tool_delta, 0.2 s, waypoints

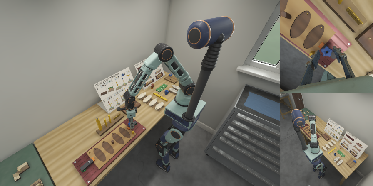R -70 863 636, 0 100 0, -27 0 96, 56. Base. Camera 942, 0 65 76, 100 0 0

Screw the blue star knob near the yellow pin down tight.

R499499500499500448500 B500500500
